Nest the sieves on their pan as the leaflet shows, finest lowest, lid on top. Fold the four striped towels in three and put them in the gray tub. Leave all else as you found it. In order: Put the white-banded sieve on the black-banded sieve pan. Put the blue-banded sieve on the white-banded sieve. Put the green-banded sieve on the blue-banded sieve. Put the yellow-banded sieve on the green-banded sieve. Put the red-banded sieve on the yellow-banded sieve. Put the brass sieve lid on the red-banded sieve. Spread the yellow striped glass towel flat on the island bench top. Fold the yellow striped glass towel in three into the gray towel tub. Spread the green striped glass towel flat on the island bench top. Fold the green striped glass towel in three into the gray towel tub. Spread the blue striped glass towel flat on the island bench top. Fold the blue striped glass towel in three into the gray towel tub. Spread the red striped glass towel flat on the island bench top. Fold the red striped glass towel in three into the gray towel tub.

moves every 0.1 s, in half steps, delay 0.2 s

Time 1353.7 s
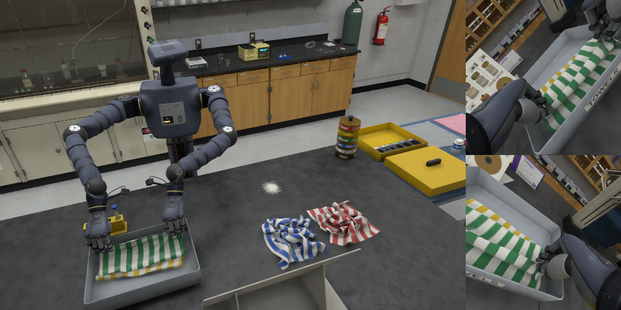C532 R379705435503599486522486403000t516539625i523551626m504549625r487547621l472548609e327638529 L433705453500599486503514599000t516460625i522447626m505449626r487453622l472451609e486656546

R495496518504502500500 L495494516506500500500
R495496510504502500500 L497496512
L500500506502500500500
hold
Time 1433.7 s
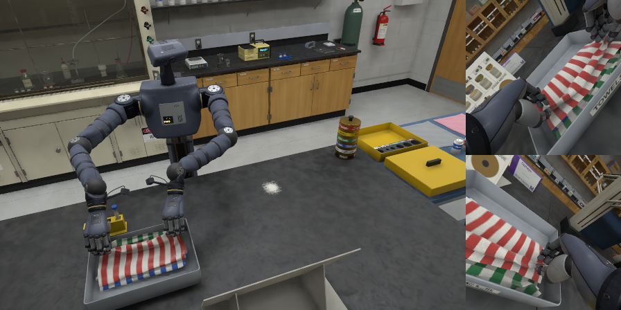C532 R379703433504598483522483404015t515532624i521562626m504563626r486565623l471566610e326653531 L434703451500598482503518598015t515467624i521438626m504437625r486435622l471435610e486657547

Ri500501500
Rr500501500 Li500501500
Li500501500
hold
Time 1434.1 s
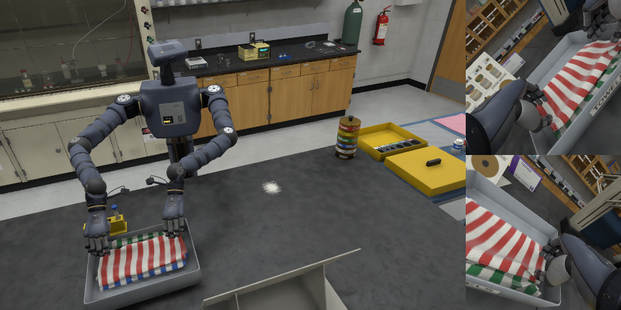C532 R379703433504598483522482404029t515525624i521569625m504569626r487569621l473571609e326653531 L434703451500598482503518598028t515475624i521432625m504431626r487431622l472429609e486657547

hold
R500492502 L500492500
R500484502 L500482500
R500468502 L500468502
R500458504502500500500 L498456502502500500500
R500450506504500500500 L498448504504500500500
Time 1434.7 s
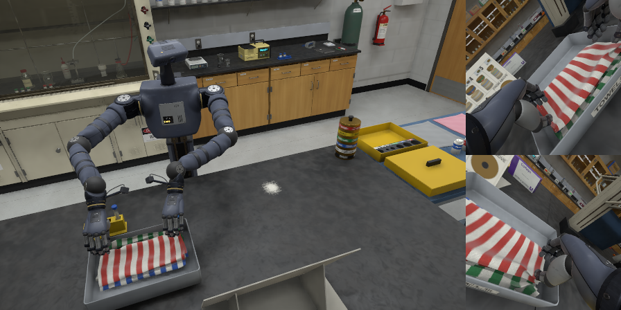C532 R379700433503598483521483404029t515525624i521569625m504569626r487569621l473571609e326653531 L434700451500598482503518598028t515475624i521432625m504431626r487431622l472429609e486657546

R497448508504500500500 L497448508504500500500e503464492
R497448508504500500500 L497448510506500500500e502464494
R497448510506500500500 L497448510506500500500
R497448510506500502500 L497450508506500500500
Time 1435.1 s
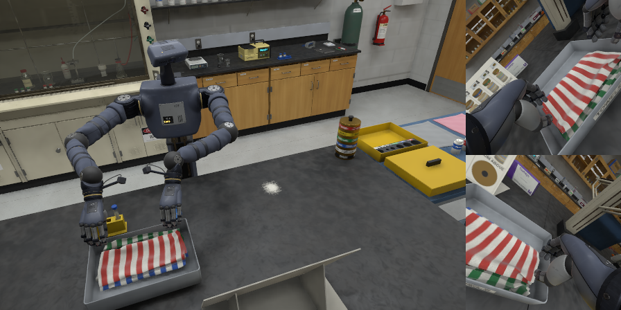C532 R379689434503599485521485404029t515525624i521569625m504569626r487569621l473571609e325648531 L433689452500599485503515599028t515475624i521432625m504431626r487431622l472429609e487651545

R497454508506500502500 L497452508506500500500
R498466506 L498466506
R500478504502500500500 L498478504
R500490502502500500500 L500490502502500498500
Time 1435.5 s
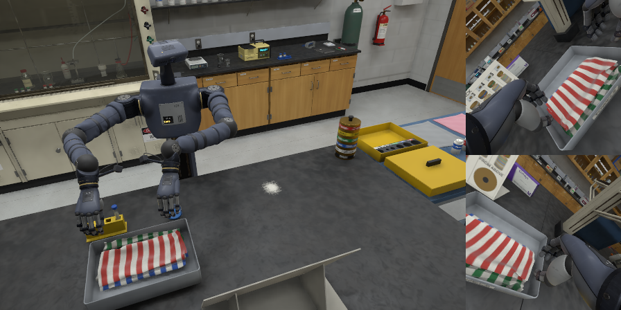C532 R378679436502599489522489403029t515525624i521569625m504569626r487569621l473571609e324642530 L433679454499599489503511599028t515475624i521432625m504431626r487431622l472429609e487645545

hold
R500500500 L500500500500500500500
hold
Rt500496500i500504500m500504500r500504500l500504500 L500500502t500505500i500495500m500496500r500495500l500495500
R500496506t500487500i500512500m500512500r500513500l500510500 L502498506t500513500i500487500m500487500r500488500l501490500
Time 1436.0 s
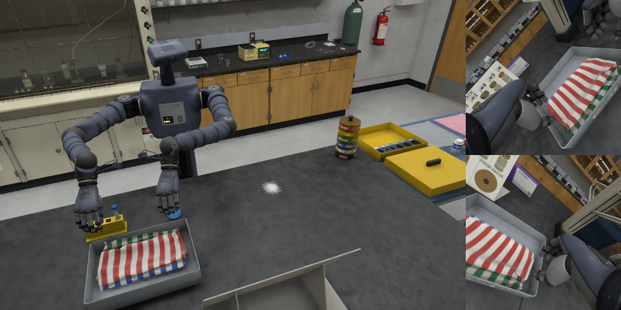C532 R378677437502599490522490403029t515525624i521569625m504569626r487569621l473571609e325641530 L432677454500599490503510599028t515475624i521432625m504431626r487431622l472429609e486643544

R497494512t500480500i500520500m500518500r500515501l500519499 L501494512t500521500i500479500m500482500r500479500l500480500
R496488522t500475500i500525500m500524500r500521501l500520497 L502488522500498500500t500525500i500475500m500479500r500480501l500477497
R496484532t501475499i500523500m500526500r500525500l500520494 L501484534t500524499i500476499m500474499r500474499l499479493
R493480540t500482498m500519499r500519499l500513495e471500514 L503480542500498500500t500518498i500486499r500482499l500490495
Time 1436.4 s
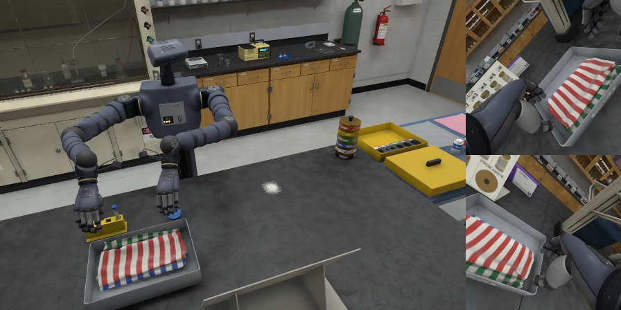C532 R378676439502599490522490403058t515510625i521584626m504583626r487582622l472586609e323641531 L432676456500599490503510599059t515490624i521415626m504417626r487415622l472412609e487643545

R495476544t500490498i500508498m500510499r500511499l500509496 L504478548i500492498m500488499l500493496e535492511
R495476546i500504499r500505499 L502478550l499494497e533488510
R493476546 L502478548502498500500t500501500
R493478546 L502480548i500499500
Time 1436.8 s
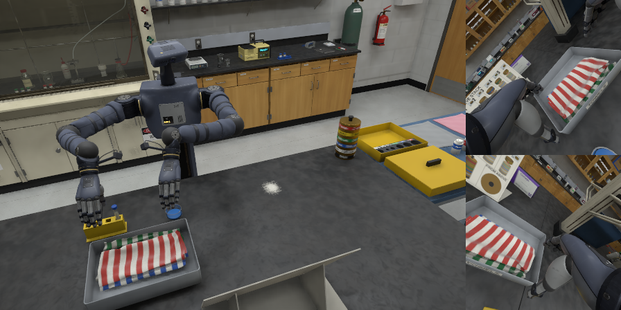C532 R377672447502599490522489403096t515489623i521604625m504606625r487605622l472603603e317640534 L433671466500599489502511599096t515512623i521396624m504394625r487394621l473401605e494642547

R493478544 L502478548500498500500
R495478546 L502478548
R495476546 L504476548502498500500
R493476546 L502476548502498500500
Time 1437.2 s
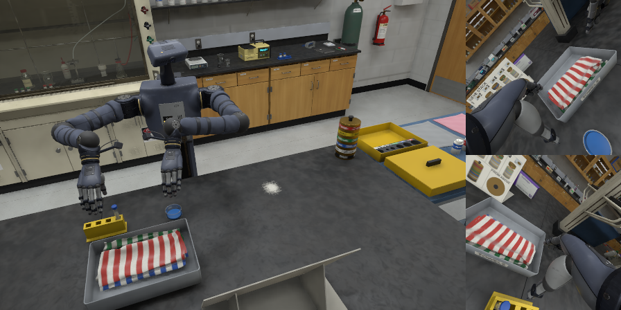C532 R375667456502599490522489403096t515488623i521606624m504606625r487607621l472604602e310638538 L434668475500599489500511599096t515512623i521393624m504394625r487394621l472395602e500641549

R493478544 L502478548
R495480540 L503480544500498500500e518488507
R496484534 L503484536e514486507
R498488524 L502490524e510492505
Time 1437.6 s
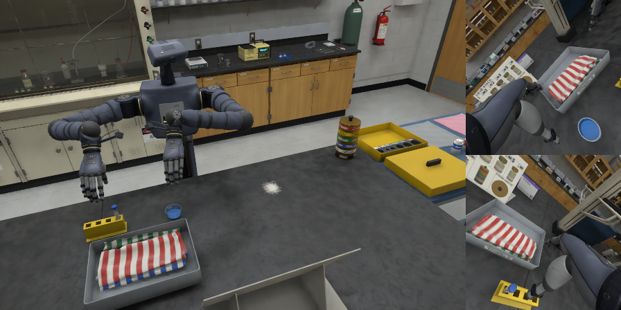C532 R374662466502599490522489403096t515488623i521606624m504606625r487607621l472604602e305636542 L434662486500599489499511599096t515512623i521394624m504394625r487394621l472395602e505639551

R499492514 L501494514502500500500e504496502
R500496506 L500496506
hold
hold
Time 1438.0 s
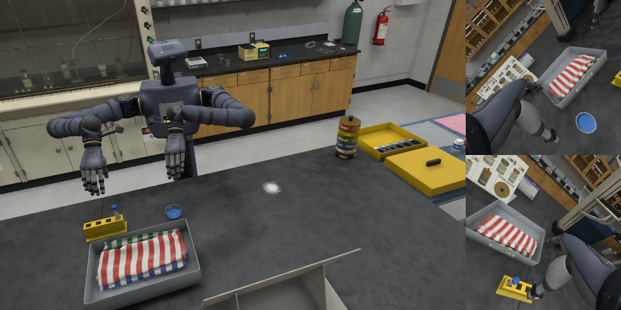C532 R373659472502599490522490403096t515488623i521606624m504606625r487607621l472604602e302635545 L435660492500599489498511599096t515512623i521394624m504394625r487394621l472395602e507637552

hold
L500500502
hold
hold
hold
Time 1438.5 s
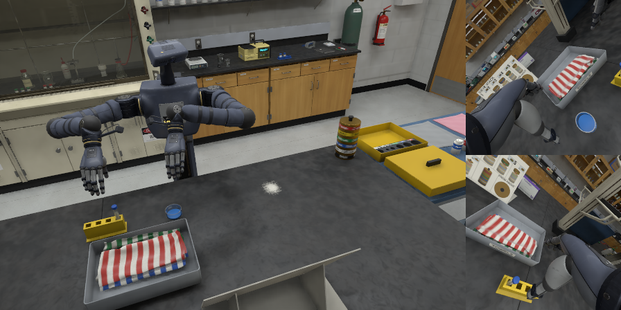C532 R373659472502599490522490403096t515488623i521606624m504606625r487607621l472604602e302635545 L435660492500599490498510599096t515512623i521394624m504394625r487394621l472395602e507637552

hold
hold
hold
hold
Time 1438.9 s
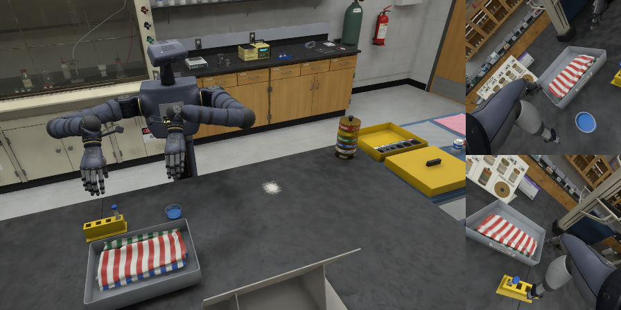C532 R373659472502599490522490403096t515488623i521606624m504606625r487607621l472604602e302635545 L435660492500599490498510599096t515512623i521394624m504394625r487394621l472395602e507637552

hold
hold
hold
hold
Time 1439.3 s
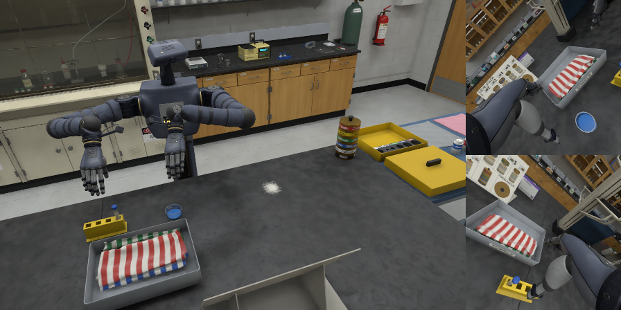C532 R373659472502599490522490403096t515488623i521606624m504606625r487607621l472604602e302635545 L435660492500599490498510599096t515512623i521394624m504394625r487394621l472395602e507637552

done
